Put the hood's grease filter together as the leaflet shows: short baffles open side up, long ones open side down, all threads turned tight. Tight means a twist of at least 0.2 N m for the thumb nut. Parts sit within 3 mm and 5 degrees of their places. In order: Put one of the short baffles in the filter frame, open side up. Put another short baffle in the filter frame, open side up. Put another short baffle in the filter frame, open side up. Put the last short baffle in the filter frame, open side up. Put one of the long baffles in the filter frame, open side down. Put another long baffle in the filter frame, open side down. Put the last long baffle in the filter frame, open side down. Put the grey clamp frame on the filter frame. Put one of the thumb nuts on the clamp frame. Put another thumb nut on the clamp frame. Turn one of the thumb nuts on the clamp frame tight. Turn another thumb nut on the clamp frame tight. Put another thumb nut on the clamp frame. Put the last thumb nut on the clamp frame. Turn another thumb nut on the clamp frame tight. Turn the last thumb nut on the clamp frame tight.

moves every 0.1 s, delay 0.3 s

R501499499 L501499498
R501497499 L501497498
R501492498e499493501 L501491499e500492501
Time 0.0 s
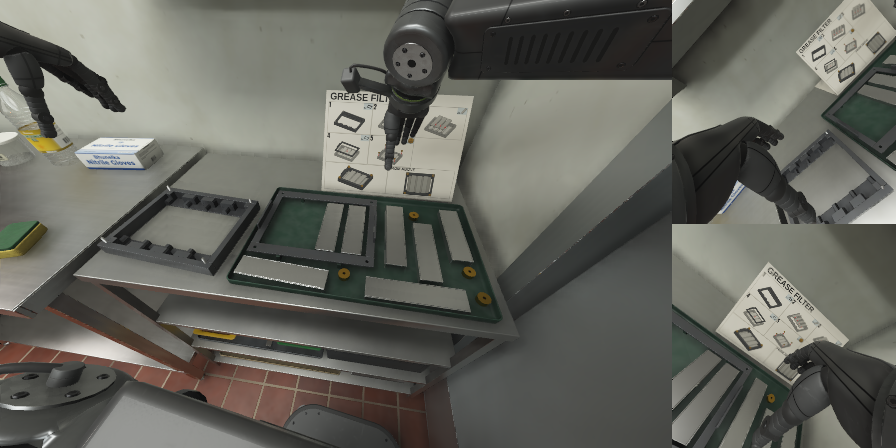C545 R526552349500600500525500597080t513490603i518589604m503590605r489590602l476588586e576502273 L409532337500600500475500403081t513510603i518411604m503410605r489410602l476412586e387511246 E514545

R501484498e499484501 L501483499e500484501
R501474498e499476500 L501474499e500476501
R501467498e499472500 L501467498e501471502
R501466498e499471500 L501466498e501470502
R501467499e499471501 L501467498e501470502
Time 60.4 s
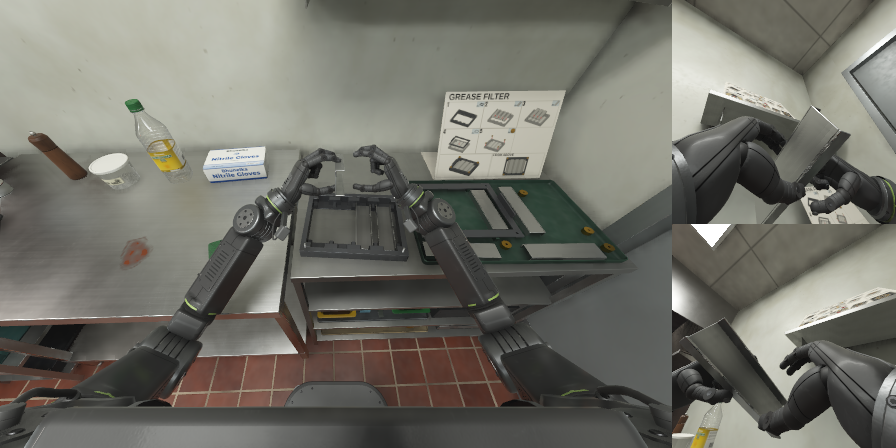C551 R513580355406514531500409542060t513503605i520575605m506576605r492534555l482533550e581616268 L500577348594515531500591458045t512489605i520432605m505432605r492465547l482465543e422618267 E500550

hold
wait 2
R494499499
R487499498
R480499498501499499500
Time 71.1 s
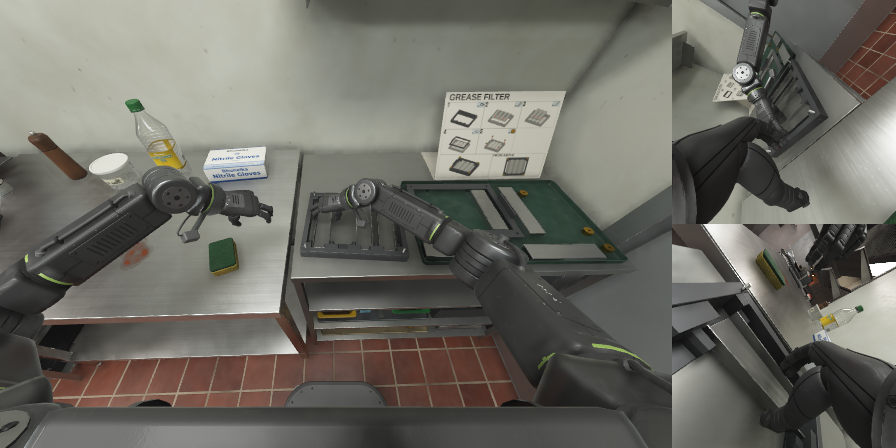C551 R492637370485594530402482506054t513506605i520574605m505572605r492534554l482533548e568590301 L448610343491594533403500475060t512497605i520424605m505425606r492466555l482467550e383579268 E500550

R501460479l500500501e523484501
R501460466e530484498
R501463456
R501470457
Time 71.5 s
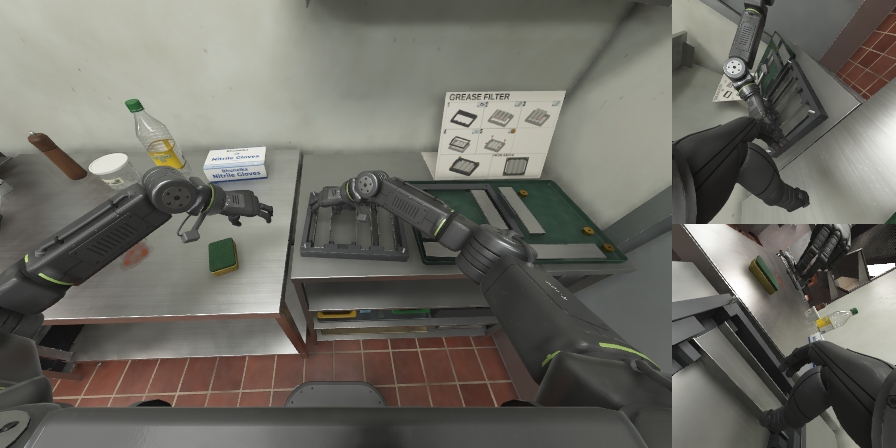C551 R493630370485594530402482506053t513506605i520571605m505572605r492534554l482533549e571587302 L448610343491594533403500475060t512497605i520424605m505425606r492466555l482467550e383579268 E500550

R501478465
R501487478
hold
hold
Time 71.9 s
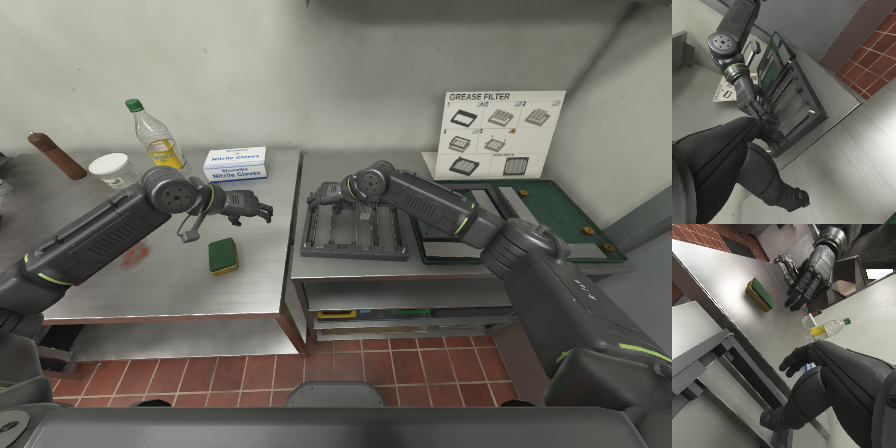C551 R493619360485594530402482506053t513506605i520572605m505572605r492534555l482533550e581582301 L448610343491594533403500475060t512497605i520424605m505425606r492466555l482467550e383579268 E500550

hold
hold
hold
B502494501
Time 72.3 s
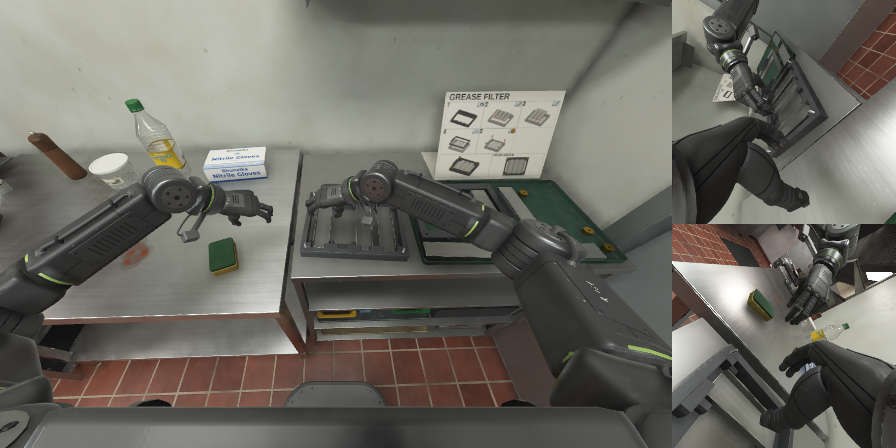C551 R493615354485594530402482506053t513506605i520572605m505572605r492534555l482533550e584582300 L448610344491594533403500475060t512497605i520424605m505425606r492466555l482467550e383579268 E500550

B504483503
B507470506
B510459508
B513450510
B515443511
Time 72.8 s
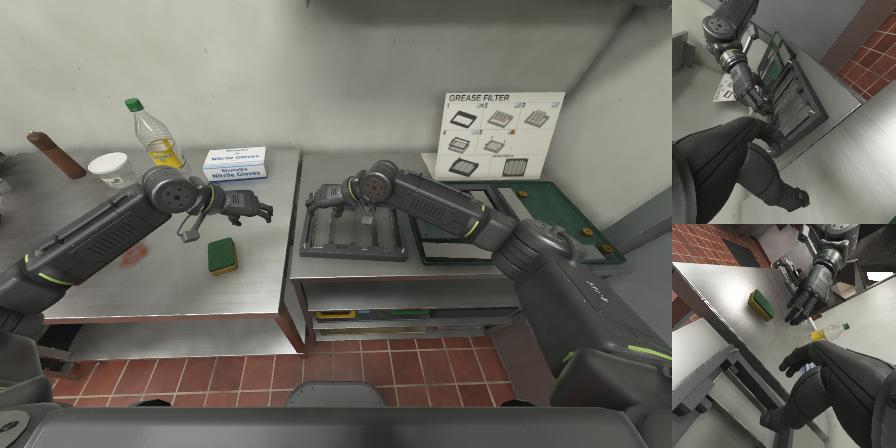C550 R493615354485594530402483506053t513506605i520572605m505572605r492534555l482533550e586582300 L448610344492594533403501475060t512497605i520424605m505425606r492466555l482467550e385579269 E500550

B516438512
B517435512
B517435513
B516437512
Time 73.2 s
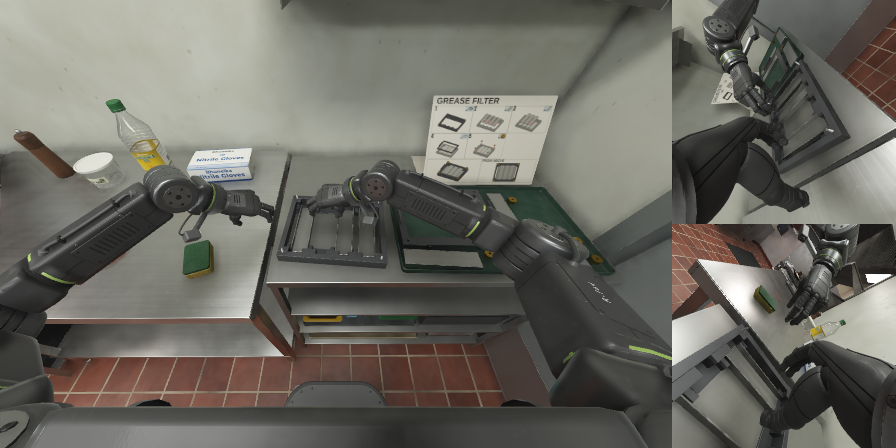C550 R493615354485594530402482506053t513506605i520572605m505572605r492534555l482533550e584582300 L448610344491594533403500475060t512497605i520424605m505425606r492466555l482467550e383579269 E500550

B514442511
B512450509
B510459508
B508470506
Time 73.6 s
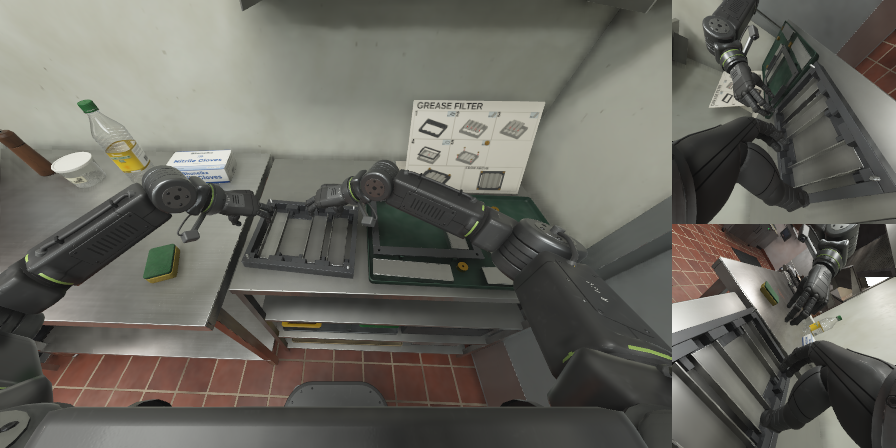C551 R492615354485594530402482506053t513506605i520572605m505572605r492534555l482533550e583582300 L448610343491594533403500475060t512497605i520424605m505425606r492466555l482467550e382579268 E500550

B505481504
hold
hold
hold
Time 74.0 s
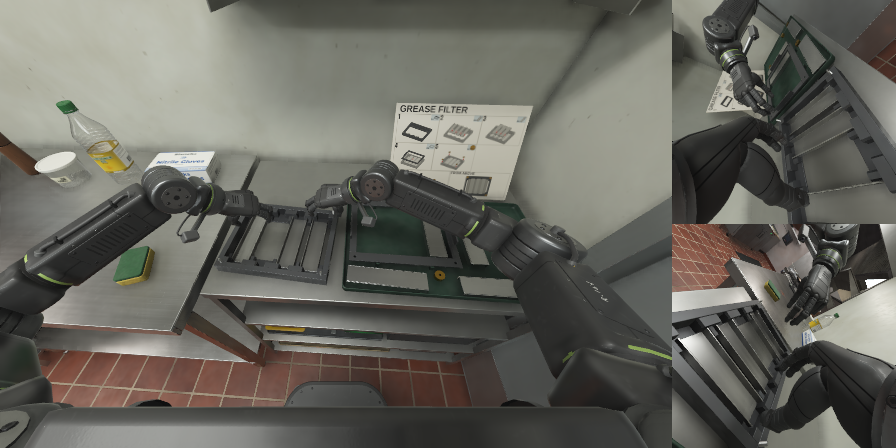C551 R492615353484594530402482506053t513506605i520572605m505572605r492534555l482533550e582581300 L447610343491594533403500474060t512497605i520424605m505425606r492466555l482467550e381579268 E500550

hold
hold
hold
hold
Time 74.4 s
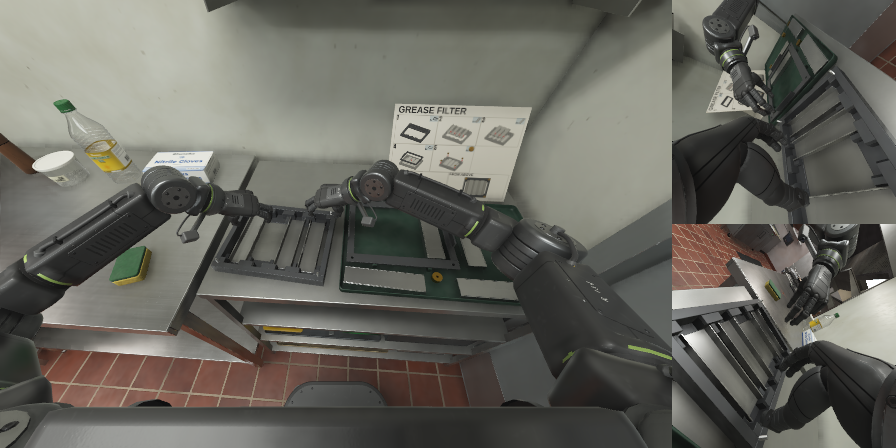C551 R492615353485594530402482506053t513506605i520572605m505572605r492534555l482533550e583581300 L447610343491594533403500474060t512497605i520424605m505425606r492466555l482467550e382579268 E500550

hold
hold
R510500498t500499500i500502500m500502500 L504496500500501496500
R522502498500500499500 L509492502499503490500
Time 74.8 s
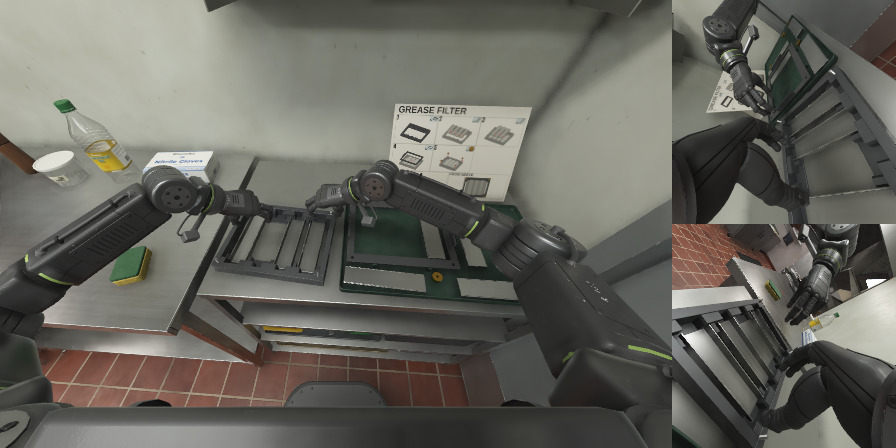C551 R492615354485594529402482506053t513506605i520572605m505572605r492534555l482533550e583581300 L448610343491594533403500475060t512497605i520424605m505425606r492466555l482467550e382579268 E500550

R542504498501501497500 L518485505498506482500
R559506498501501496500 L525480507497509474500
R572507497501501495500 L530475510497510467500
R579508497501501495500 L532474511496509463500
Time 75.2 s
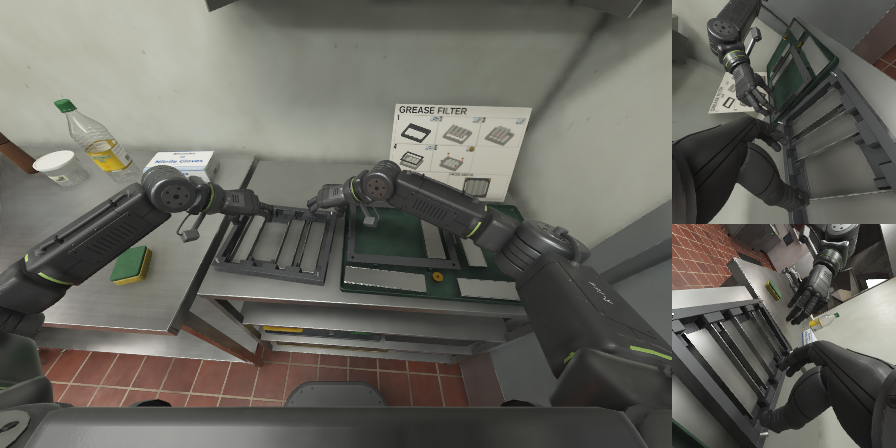C551 R495615353485594530402483506055t513506605i520573605m505573605r492534555l482533550e585582299 L449609344495594533403503476060t512497605i520424605m505425606r492466555l482467550e383579268 E500550

R582508497501501495500 L531474511496507461500
R582508496501501495500 L531474511495504461500
R583508496501501494500e538486466 L531476510494501460500
R583508496501501494500 L531477510493499460500
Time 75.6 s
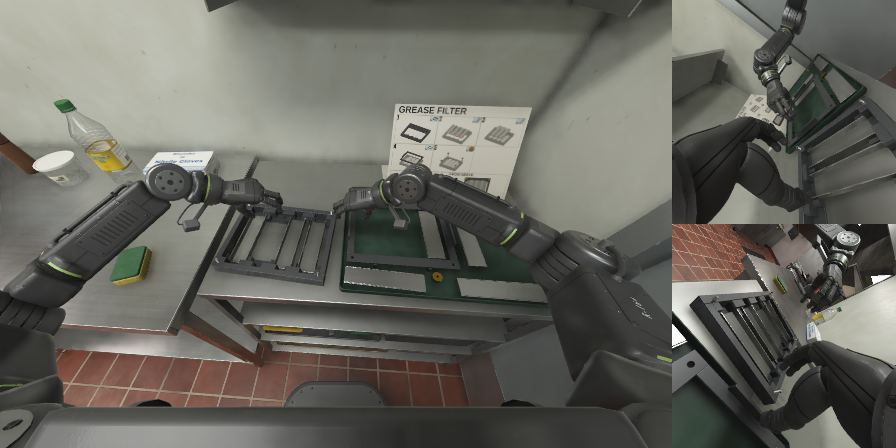C551 R514617353490594531401487507056t513505605i520574605m505574605r492534555l482533550e598580291 L458603346527592528407532484060t512497605i520424605m505425606r492466555l482467550e386584271 E500550

R583508497501501494500 L530478510493496460500
R582508497501501494500 L530479509492494461500
R577509497501501495500 L529480508491491463500
R569512497501501495500 L529481507490489464500e538537492
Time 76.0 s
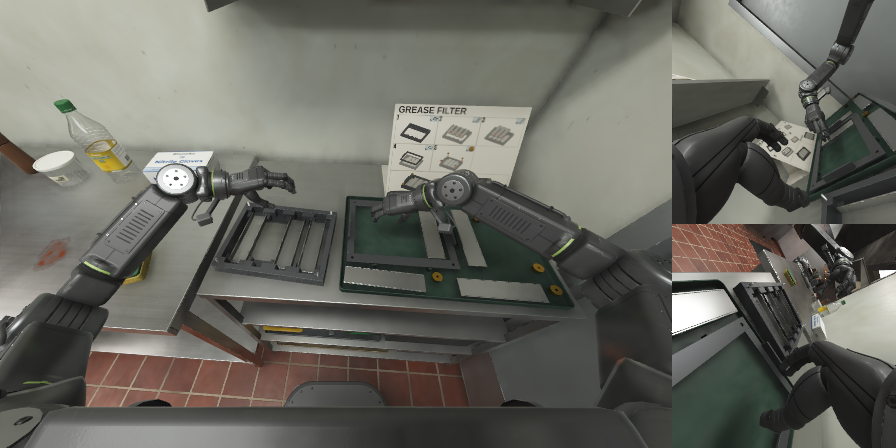C551 R537619352494595532401491508056t513505605i520574605m505574605r492534555l482533550e610577280 L467595349559577522424563485060t512497605i520424605m505425606r492466555l482467550e394594273 E500550

R551517497 L528482507489488465500
R533521497501500497500 L527483506489488467500
R517521498 L522486505491489472500
R507517499 L516489503493492479500
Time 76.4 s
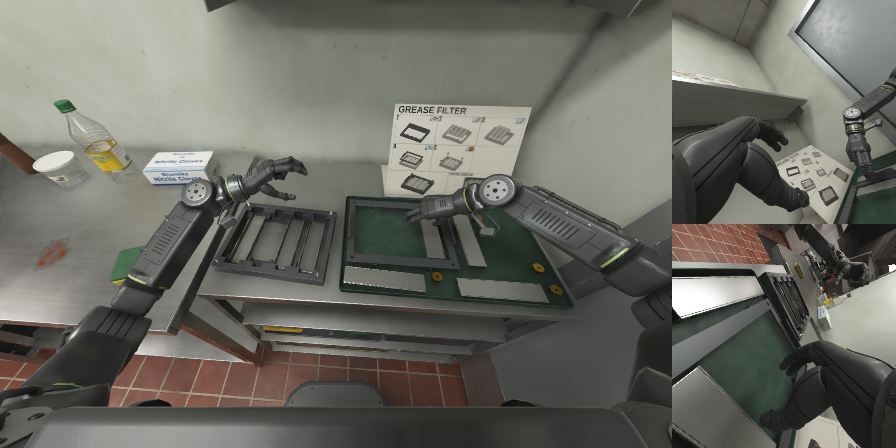C551 R562622352500594533400497509056t513505605i520574605m505574605r492534555l482533550e618574270 L477588352585549521456586474060t512497605i520424605m505425606r492466555l482467550e405606272 E500550

R501511499 L509493502496495487500
L504496500
hold
hold
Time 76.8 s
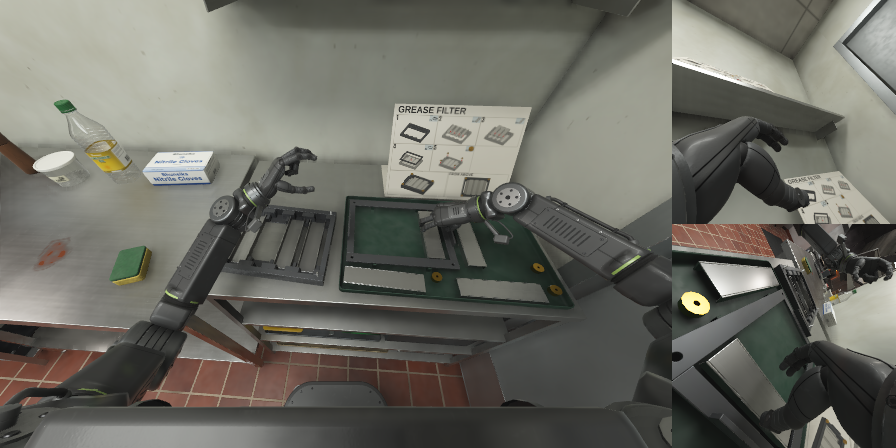C551 R573629351502594534400499509056t513505605i520574605m505574605r492534555l482533550e618575268 L486582355594521528491591461060t512497605i520424605m505425606r492466555l482467550e417616269 E500550

R499499499
hold
hold
hold
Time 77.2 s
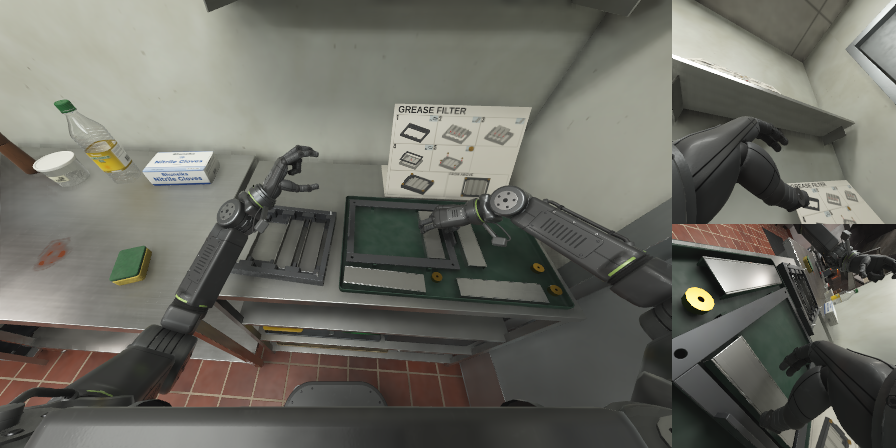C551 R573631351503594534400500509056t513505605i520574605m505574605r492534555l482533550e618575268 L488580356594514530500591458060t512497605i520424605m505425606r492466555l482467550e420617268 E500550

L498499499
R498499499
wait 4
R496504500
R494509500
R494512500
R496511499 L498500499
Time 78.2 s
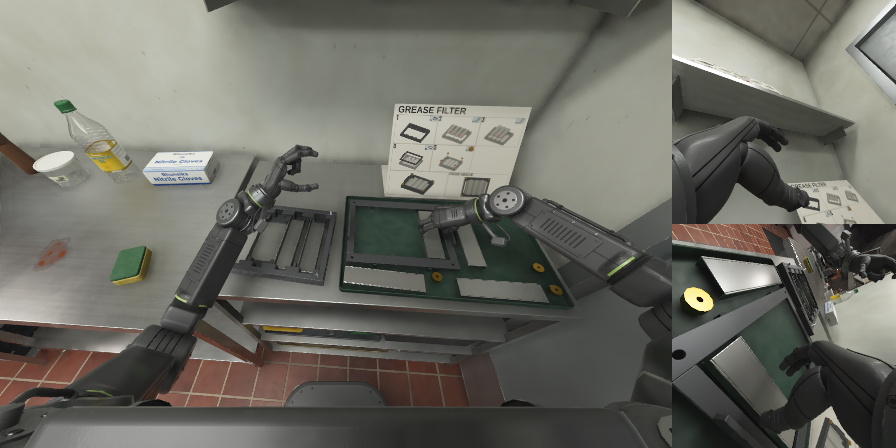C551 R573631351503594534400500509056t513505605i520574605m505574605r492534555l482533550e618575268 L487580356594514530500591458060t512497605i520424605m505425606r492466555l482467550e420617268 E500550

R498508499
hold
R501502499
R503501499
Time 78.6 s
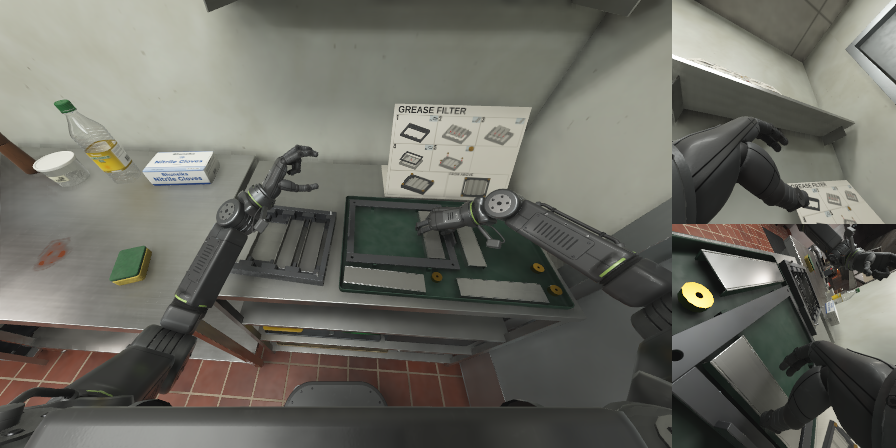C551 R571633352503594534400500509056t513505605i520574605m505574605r492534555l482533550e617577269 L487580356594514530500591458060t512497605i520424605m505425606r492466555l482467550e420617268 E500550

R505500499
R506499498
hold
hold
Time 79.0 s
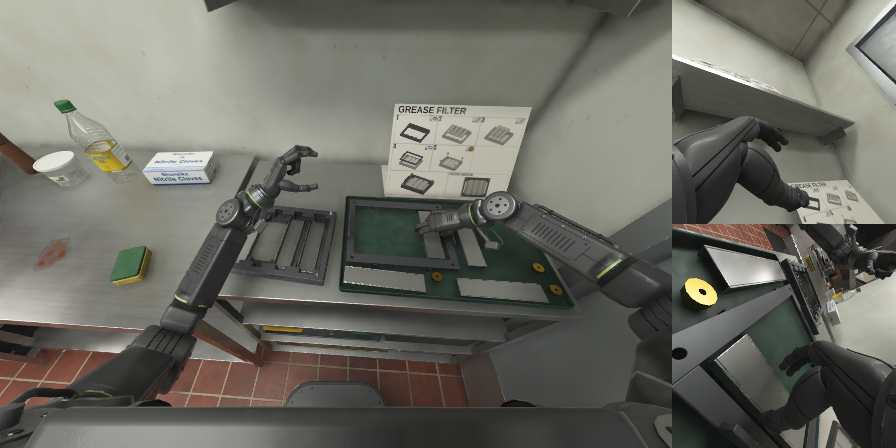C551 R572635352503594534400500509056t513505605i520574605m505574605r492534555l482533550e617577269 L487580356594514530500591458060t512497605i520424605m505425606r492466555l482467550e420617268 E500550

R499499499
R497500499t500498500
R497502500
R497505499
